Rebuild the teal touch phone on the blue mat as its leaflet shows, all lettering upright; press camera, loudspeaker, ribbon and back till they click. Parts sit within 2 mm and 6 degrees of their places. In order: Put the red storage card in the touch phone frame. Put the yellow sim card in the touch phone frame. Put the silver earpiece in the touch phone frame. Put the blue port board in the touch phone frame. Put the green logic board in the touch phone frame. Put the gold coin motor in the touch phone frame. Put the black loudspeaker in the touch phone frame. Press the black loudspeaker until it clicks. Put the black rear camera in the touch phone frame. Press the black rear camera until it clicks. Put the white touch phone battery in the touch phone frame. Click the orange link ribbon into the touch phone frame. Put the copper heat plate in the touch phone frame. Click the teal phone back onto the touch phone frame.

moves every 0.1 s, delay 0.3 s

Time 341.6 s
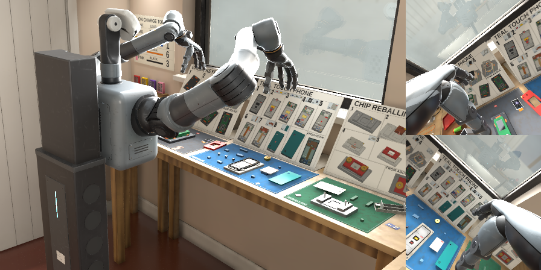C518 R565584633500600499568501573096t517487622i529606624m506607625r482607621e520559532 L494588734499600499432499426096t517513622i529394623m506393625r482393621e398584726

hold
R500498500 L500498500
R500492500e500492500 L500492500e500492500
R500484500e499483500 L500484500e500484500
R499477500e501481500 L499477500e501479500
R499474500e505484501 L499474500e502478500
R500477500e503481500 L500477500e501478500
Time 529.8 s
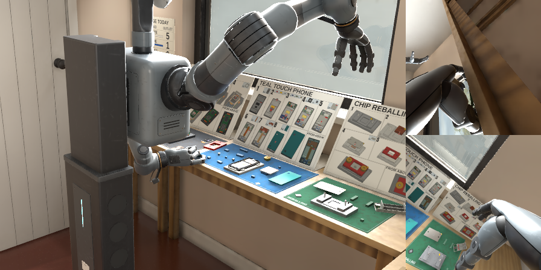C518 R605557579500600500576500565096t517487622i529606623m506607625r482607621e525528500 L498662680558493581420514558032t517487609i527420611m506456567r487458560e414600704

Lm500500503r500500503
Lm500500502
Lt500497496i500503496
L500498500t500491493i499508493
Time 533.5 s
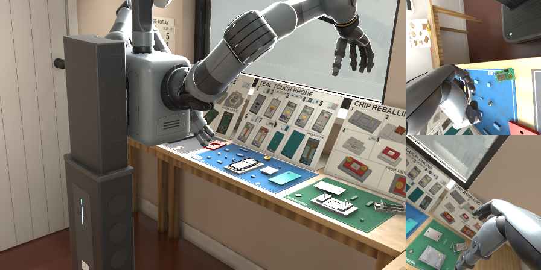C518 R605557579500600500576500565096t517487622i529606623m506607625r482607621e524527501 L511649680559576527488475596010t517472607i526436609m506456575r487460567e435530703

L498504500498509514500
L497504501498509514500e510517505
L497504500498509514500
L496505500498509514500
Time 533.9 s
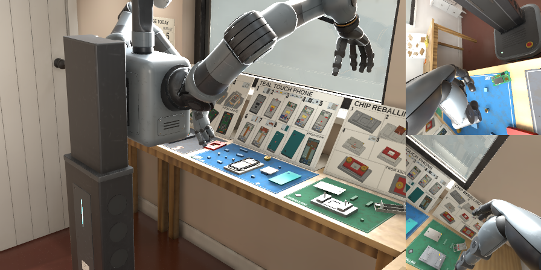C518 R605557579500600500576500565096t517487622i529606623m506607625r482607621e524527501 L510650679545588516507478597010t517472607i526436609m506456575r487460567e436535706

L495506500498509514500
L494507500498509515500
L494507500498509514500
L494507500498508513500
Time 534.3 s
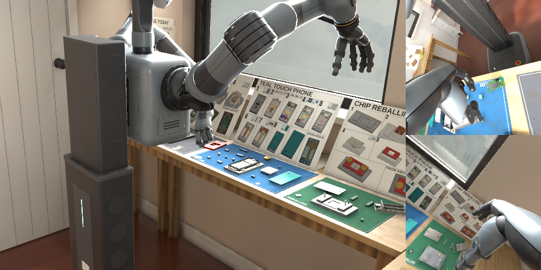C518 R605557579500600500576500565096t517487622i529606623m506607625r482607621e524527501 L508652679528596508524485596010t517472607i526436609m506456575r487460567e442541707

L494506499498507511500
L495505499499505508500e515505496
L497503500499503505500
hold
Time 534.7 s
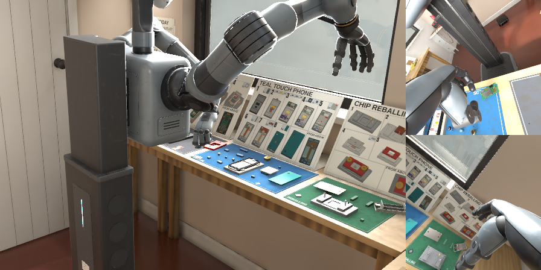C518 R605557579500600500576500565096t517487622i529606623m506607625r482607621e524527501 L505656679508600502539495592010t517472607i526436609m506456575r487460567e451546706

hold
hold
L497504499501498500500
L494509499500497500500e494507504
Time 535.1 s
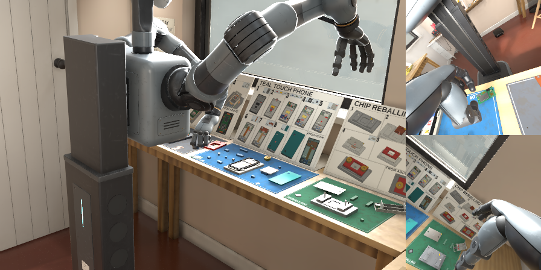C518 R606557579500600500576500565096t517487622i529606623m506607625r482607621e524527501 L503657679500600500544500590010t517472607i526436609m506456575r487460567e455548705

L492514498500496500500e492513506
L493517498500496500500e494513505
L495514499
L498509500500499500500
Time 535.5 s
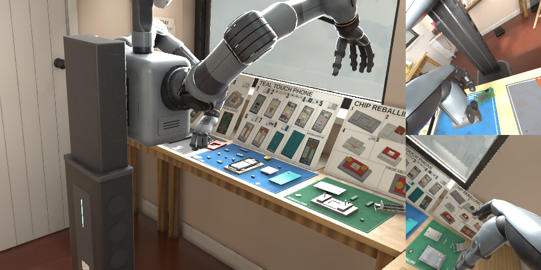C518 R606557579500600500576500565096t517487622i529606623m506607625r482607621e524527501 L502659679500600500542500591010t517472607i526436609m506456575r487460567e454549706

hold
L500501499
hold
hold
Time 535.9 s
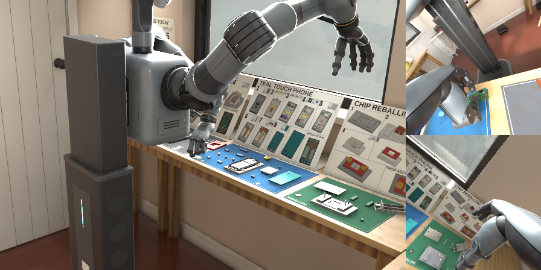C518 R605557579500600500576500565096t517487622i529606623m506607625r482607621e524527501 L500665678500600500539500592010t517472607i526436609m506456575r487460567e453554707

hold
L500501500
L501501500
L501501500
L500502500
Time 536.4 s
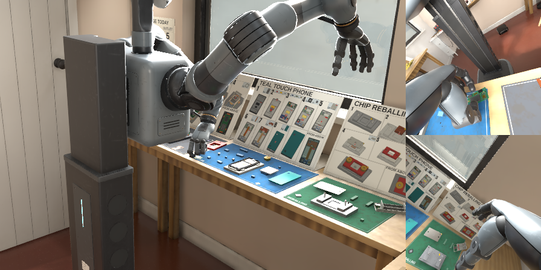C518 R605557579500600500576500565096t517487622i529606623m506607625r482607621e524527501 L500665678500600500539500592010t517472607i526436609m506456575r487460567e453554707

hold
L500502500
hold
L500501500
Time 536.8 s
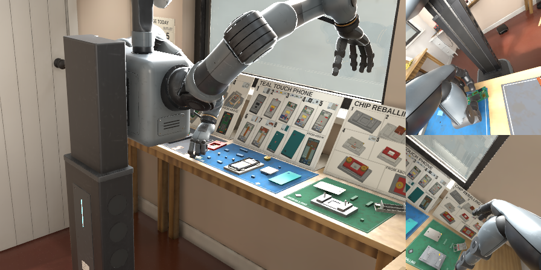C518 R605557579500600500576500565096t517487622i529606623m506607625r482607621e524527501 L500666678500600500539500592010t517472607i526436609m506456575r487460567e453554707

L499501500
L499502500
L500500500
hold
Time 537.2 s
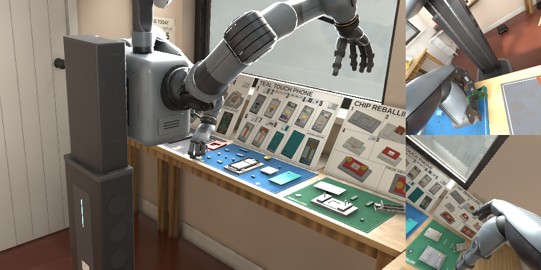C518 R605557579500600500576500565096t517487622i529606623m506607625r482607621e524527501 L500666678500600500539500592010t517472607i526436609m506456575r487460567e454555707

hold
hold
hold
hold
L499499500t500497500i500503500
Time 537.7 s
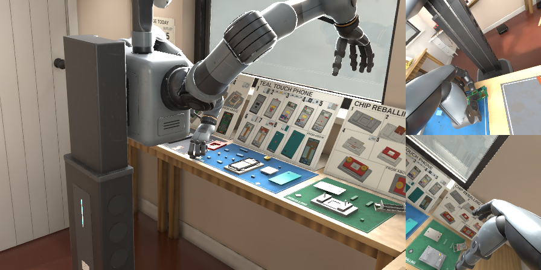C518 R605557579500600500576500565096t517487622i529606623m506607625r482607621e524527501 L500666678500600500539500592009t517472607i526436609m506456575r487460567e454555707

Lt500495500i500505500
hold
Li500505500
Li500505500
Lt500498500i500505500
Lt500500499i500501499m500500499r500500499
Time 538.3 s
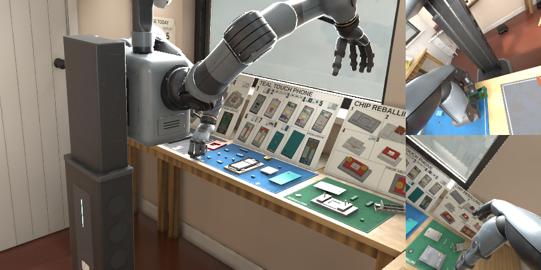C518 R605557579500600500576500565096t517487622i529606623m506607625r482607621e524527501 L500666678500600500539500592003t517468607i525440609m506456575r487460567e453555707

Lt501498498i500502497m500500497r500500497
hold
Lt501495499i500504499m500500497r500500497
Lt501496499i500503499
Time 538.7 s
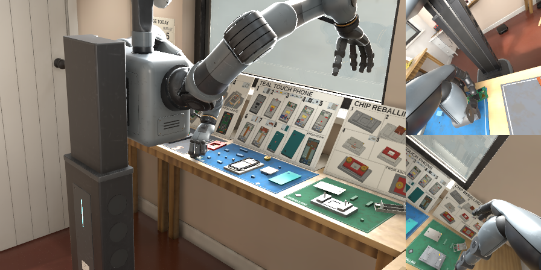C518 R605557579500600500576500565096t517487622i529606623m506607625r482607621e524527501 L500666678500600500539500592002t517468607i525443609m506456575r487460566e453555707

Lt500499500i500501500m500500501r500500501
Lt500501499i500500499
Lt500502499i500498499
Lt500502500
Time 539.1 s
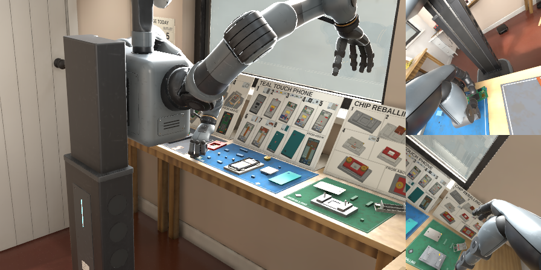C518 R605557579500600500576500565096t517487622i529606623m506607625r482607621e524527501 L500666678500600500539500592002t517468607i525443609m506456571r487460563e453555707

Li500497500m500500501r500500501
Lt500500501i500497501
L500500500503500498500m500500501r500500501
L500499500505500497500m500500501r500500501
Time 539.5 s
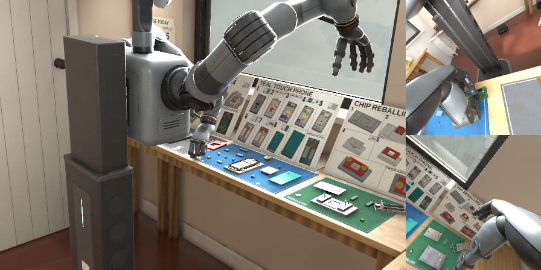C518 R605557579500600500576500565096t517487622i529606623m506607625r482607621e524527501 L500666678500600500539500592005t517470607i525441608m506456573r487460565e453555707

L500499500504500498500m500500501
hold
hold
L500500500
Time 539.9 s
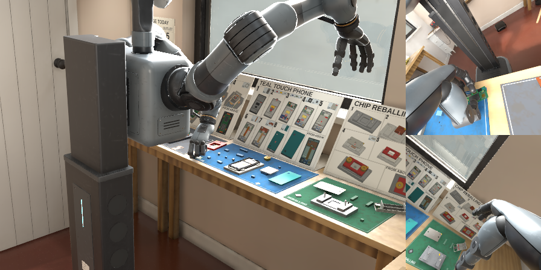C518 R605557579500600500576500565096t517487622i529606623m506607625r482607621e524527501 L500666678502600505539495592006t517470608i525438609m506456574r487460566e453553707

Lt500497500i500503500
Lt500495500i500505500
Li500505500
Lt500497500i500505500
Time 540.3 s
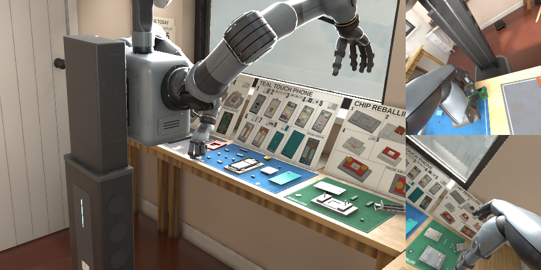C518 R605557579500600500576500565096t517487622i529606623m506607625r482607621e524527501 L500666678502600505538494592006t517469608i525438609m506456575r487460566e453553707

Lt500500499i500502499
Lt501497497i500504497m500500497r500500498
Li500503497r500500497
Lt501494498i500504498m500500497
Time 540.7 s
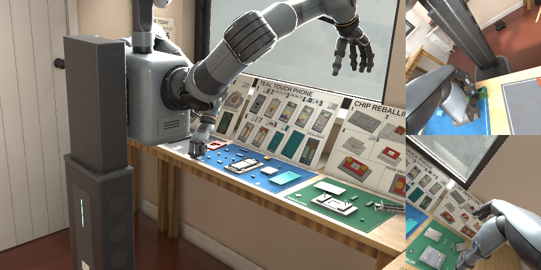C518 R605557579500600500576500565096t517487622i529606623m506607625r482607621e524527501 L500666678502600505538494592001t517467609i525442610m506456575r487460566e453552707

Lm500500497r500500497
Lm500500497r500500497
Lt501495498m500500497
Lm500500497r500500497
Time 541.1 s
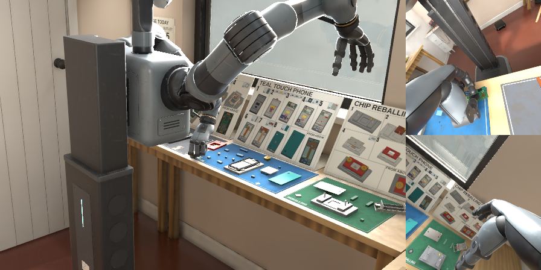C518 R605557579500600500576500565096t517487622i529606623m506607625r482607621e524527501 L500666678502600505538494592002t517467608i525442609m506456571r487460563e453553707

hold
Lm500500498r500499498
hold
hold
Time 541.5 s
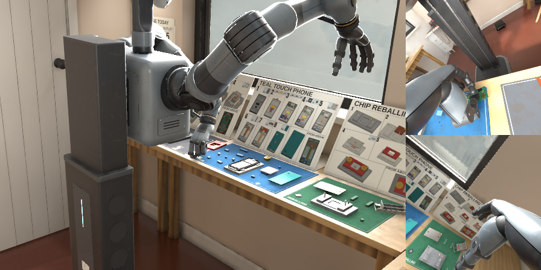C518 R605557579500600500576500565096t517487622i529606623m506607625r482607621e524527501 L500666678502600505538494592001t517467608i525442610m506456567r487460560e453553707

L500499500
L499497500500499499500
L499494500
L500491500500500500500
L500488500
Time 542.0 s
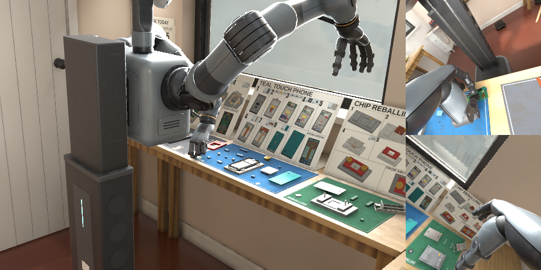C518 R605557579500600500576500565096t517487622i529606623m506607625r482607621e524527501 L500666678502600505538494592001t517467608i525442610m506456566r487459558e453552707

L500487500
L500487500
L500489500e497492499
L500493500e499495499
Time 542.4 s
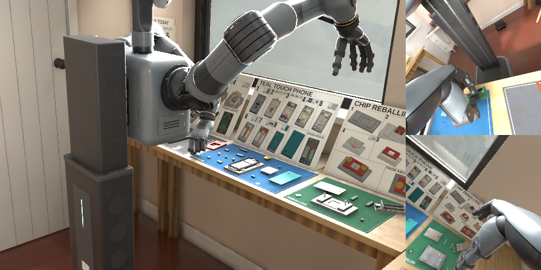C518 R605557579500600500576500565096t517487622i529606623m506607625r482607621e524527501 L500661678503600505538494592001t517467608i525442610m506456566r487459558e451550707

Le501497499
hold
hold
L510499497500501500500
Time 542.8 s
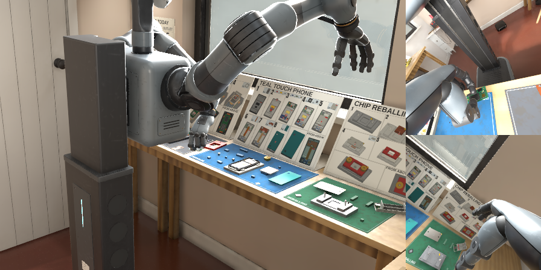C518 R605557579500600500576500565096t517487622i529606623m506607625r482607621e524527501 L500658678503600505538494592001t517467608i525442610m506456566r487459558e449547707

L521497493500503500500
L536496489500505500500
L547497485500506500500e539512485
L552498482500507500500e543513480
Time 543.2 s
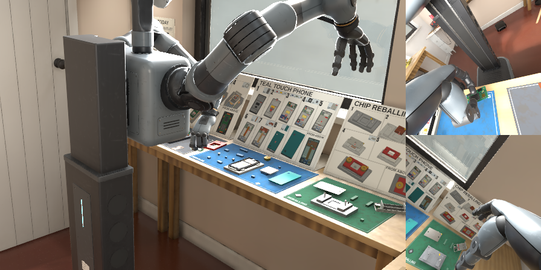C518 R605557579500600500576500565096t517487622i529606623m506607625r482607621e524527501 L503657677503600505539494592001t517467608i525442610m506456566r487459558e451547707

L552498480500507500500e543517477
L551499479500507500500e540518473
L549500478500507500500e539521469
L547503479500507499500e537523466
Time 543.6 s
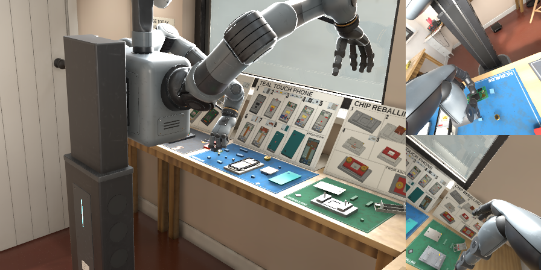C518 R606557579500600500576500565096t517487622i529606623m506607625r482607621e524527501 L523656671503600505548495588001t517467608i525442610m506456566r487459558e466552701

L544506480500506499500
L532506485500504499500
L519505491500503499500
L509503497
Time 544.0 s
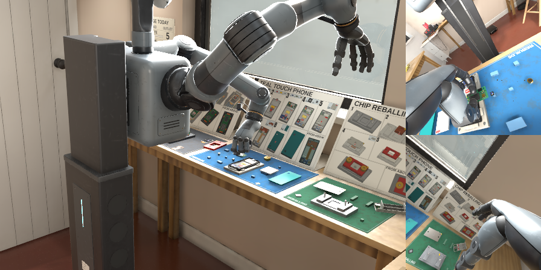C518 R605557579500600500576500565096t517487622i529606623m506607625r482607621e524527501 L544657663503600504557495582001t517467608i525442610m506456566r487459558e484562688

hold
hold
hold
hold
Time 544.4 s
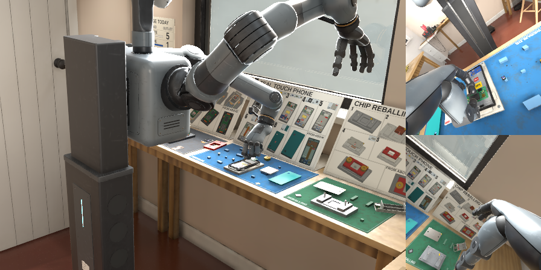C518 R605557579500600500576500565096t517487622i529606623m506607625r482607621e524527501 L552659659503600503560495580001t517467608i525442610m506456566r487459558e491569678

L500502501t502496498r500499500
L500504501r500499501
L500504501500500501500t501497499m500500501r500500501
L501504502i500504498m500500502r500500502
L501504501
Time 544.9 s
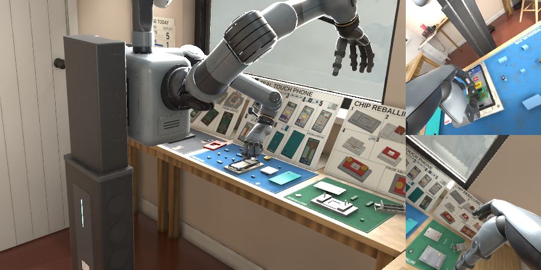C518 R606557579500600500576500565096t517487622i529606623m506607625r482607621e524527501 L552659659504600504560495580001t517467608i525442610m506456566r487459558e491569679

L500503500t499500501i500500502m500500508r500501507
Lt499497501i500503502
Lr500501505
Lt500496500i500503500
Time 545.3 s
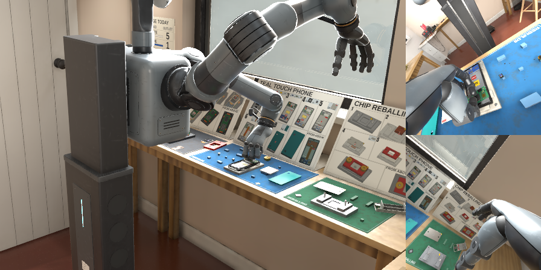C518 R606557579500600500576500565096t517487622i529606623m506607625r482607621e524527501 L552661660503600504560495580000t518464607i525446608m506456567r487458560e492572677

L500500500t500496500
Lt500499499i500503498m500500499r500500499
Lt500499499m500500497r500500497
hold
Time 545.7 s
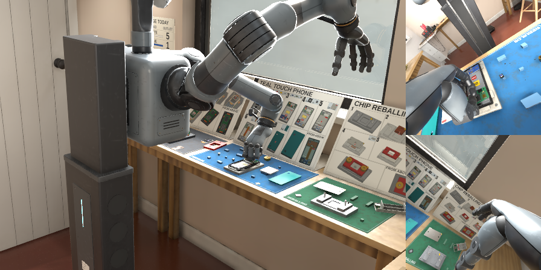C518 R605557579500600500576500565096t517487622i529606623m506607625r482607621e524527501 L552661660503600504560495580000t517461608i524449609m506456575r487460567e492572677

L500500500m500500497r500500497
Li500502499m500500498
Lm500500498r500499498
hold
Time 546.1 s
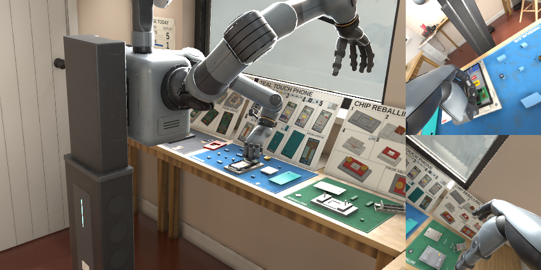C518 R605557579500600500576500565096t517487622i529606623m506607625r482607621e524527501 L552661660503600504560495580000t517461607i524450609m506456572r487460564e492571677

L500501500
hold
L500500500
hold
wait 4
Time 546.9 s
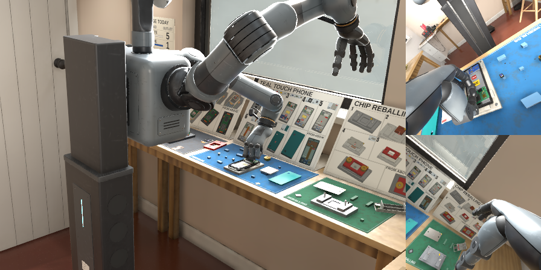C518 R605557579500600500576500565096t517487622i529606623m506607625r482607621e524527501 L552661660503600504560495580000t517461607i524450609m506456570r487459562e492572677

hold
Lt501500500i500499500m500500501r500501501
Lt500504500i500494500m500500503r500501503
Lt500506500i501491500m500500505r500501505
Lt500506500i501492500
L499499500
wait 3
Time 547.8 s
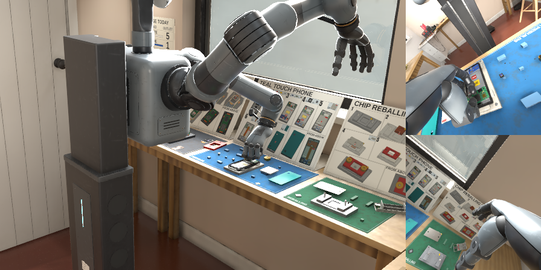C518 R605557579500600500576500565096t517487622i529606623m506607625r482607621e524527501 L552661660503600504560495580001t517466607i525442608m506456574r487460566e492572677

L501500501500497500500
L502500502500495500500
L502500502500495500500
L501500501500495500500
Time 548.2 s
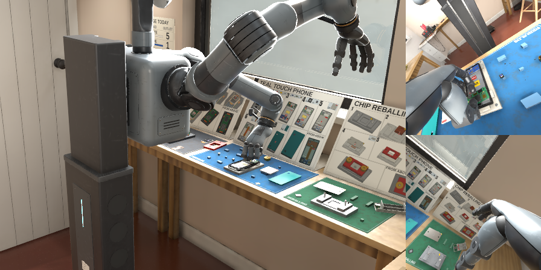C518 R605557579500600500576500565096t517487622i529606623m506607625r482607621e524527501 L552661660503600504559495580004t517468607i525440609m506456575r487460567e492571678

L501500501
hold
hold
hold
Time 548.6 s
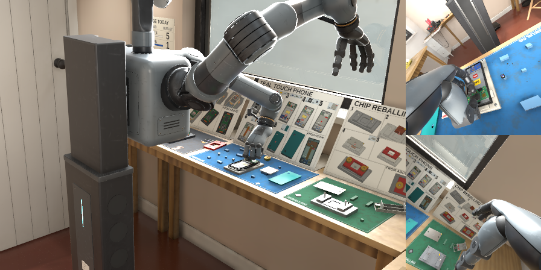C518 R605557579500600500576500565096t517487622i529606623m506607625r482607621e524527501 L553661660502600504553495585004t517468607i525440609m506456575r487460567e491572678

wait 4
L500501500
hold
L500501500
hold
hold
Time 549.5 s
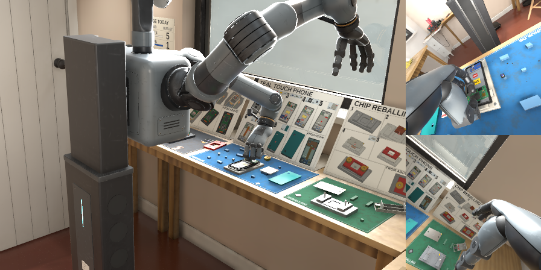C518 R605557579500600500576500565096t517487622i529606623m506607625r482607621e524527501 L553661661502600504553495585004t517468607i525440609m506456575r487460567e491572678

L500501500
hold
hold
hold
Lt500494500i500504500
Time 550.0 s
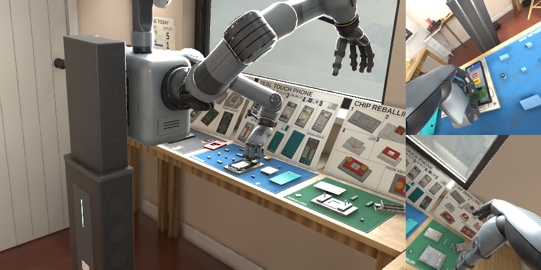C518 R605557579500600500576500565096t517487622i529606623m506607625r482607621e524527501 L553662661502600504553495585004t517468607i525440609m506456575r487460567e491572678

hold
Lt500499500i500501500
Lt501497497i500502498m500500499r500500499
Lt501495497i500503498m500500497r500500497
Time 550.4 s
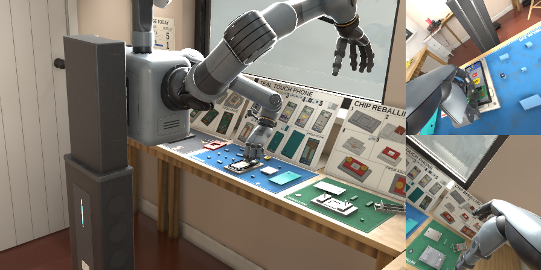C518 R605557579500600500576500565096t517487622i529606623m506607625r482607621e524527501 L553662661502600504553495585003t517467608i525440609m506456575r487460567e491572678

hold
Lm500500497r500500497
Lm500500497r500500497
Lm500500497r500500497
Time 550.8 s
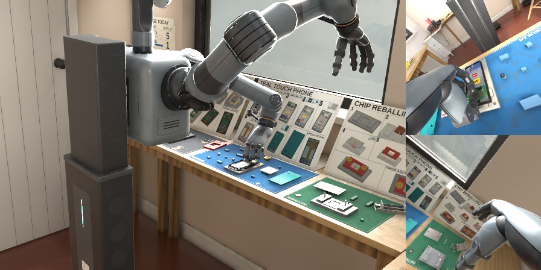C518 R605557579500600500576500565096t517487622i529606623m506607625r482607621e524527501 L553662661502600504553495585003t517467608i525440609m506456573r487460565e491572678

hold
Lm500500497r500500497
hold
hold
Lm500499498r500499499
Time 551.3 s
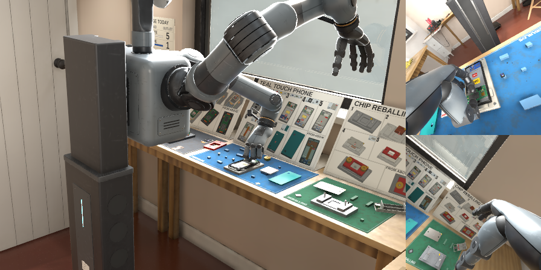C518 R605557579500600500576500565096t517487622i529606623m506607625r482607621e524527501 L553662661502600504553495585003t517467608i525440609m506456569r487460561e491572678

L499499500
hold
L500499500
L499499500500503500500
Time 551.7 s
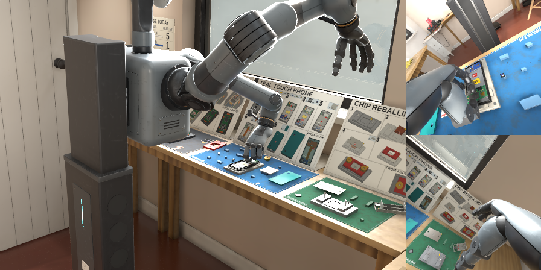C518 R605557579500600500576500565096t517487622i529606623m506607625r482607621e524527501 L553662661502600504553495585003t517467608i525440609m506455566r487459558e491572678

L498499499499505499500
L498500498499505499500
L499500499499505499500
hold
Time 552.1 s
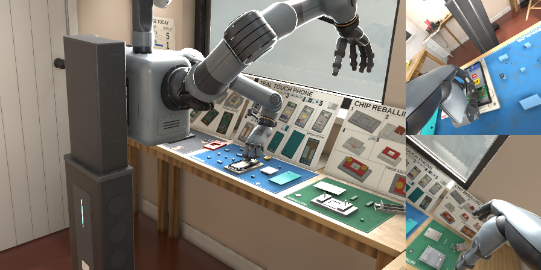C518 R605557579500600500576500565096t517487622i529606623m506607625r482607621e524527501 L553661660503600504556495583003t517467608i525440609m506455565r487459558e491572678

hold
L500500499500502501500
L500500498500503501500
L500500498500502501500
